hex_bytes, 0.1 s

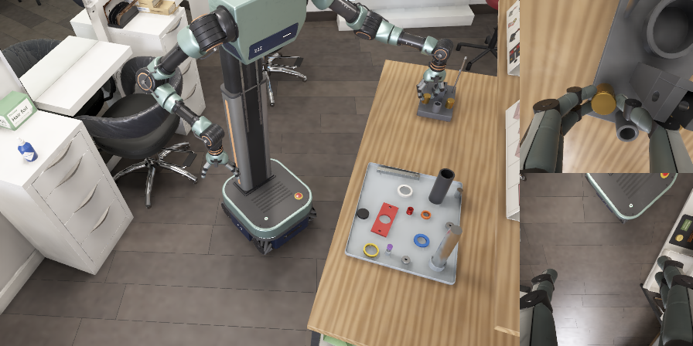R -247 1312 1098, 0 100 0, 100 0 -3, 126, tips 0 -75 146, 12 74 147, -12 74 147. L 672 1214 1427, -1 100 1, 100 1 -9, 23, tips 0 19 145, 12 -20 147, -12 -22 147. Base. Camera 2129, -5 77 64, 100 6 0

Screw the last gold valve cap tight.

8008008008008008000008008008008008008008008008007F98028027ED8159BDEEB800800800800800800800800800800800800
